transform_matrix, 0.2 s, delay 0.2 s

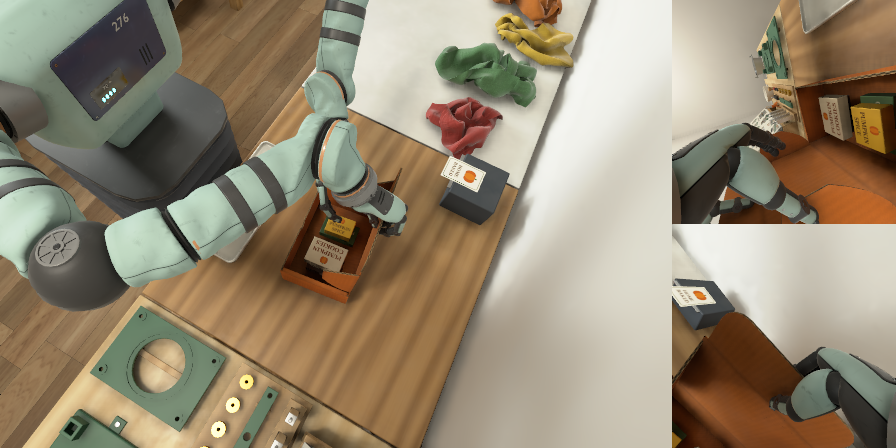R 588 -4 230, 0 0 -100, 99 13 0, 0, tips 12 35 104, 17 44 105, 3 45 105. L 515 41 164, 81 -15 -57, 18 98 0, 74, tips 12 1 106, 18 -85 105, 3 -86 105. Base. Camera 608 -256 780, -14 36 -92, 87 48 6
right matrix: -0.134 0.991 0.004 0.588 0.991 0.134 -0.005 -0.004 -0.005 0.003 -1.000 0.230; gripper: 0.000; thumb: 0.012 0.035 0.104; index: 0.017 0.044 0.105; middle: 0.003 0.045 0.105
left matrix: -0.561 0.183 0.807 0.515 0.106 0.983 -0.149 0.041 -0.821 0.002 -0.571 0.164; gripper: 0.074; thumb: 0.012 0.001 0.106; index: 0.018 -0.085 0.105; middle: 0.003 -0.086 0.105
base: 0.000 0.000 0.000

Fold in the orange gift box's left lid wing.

right matrix: -0.135 0.991 -0.003 0.588 0.991 0.135 -0.006 -0.004 -0.005 -0.004 -1.000 0.221; thumb: 0.016 0.059 0.091; index: 0.017 0.029 0.097; middle: 0.004 0.035 0.100
left matrix: -0.561 0.185 0.807 0.536 0.106 0.983 -0.151 0.015 -0.821 0.001 -0.571 0.164; thumb: 0.012 0.003 0.106; index: 0.018 -0.084 0.105; middle: 0.003 -0.085 0.105
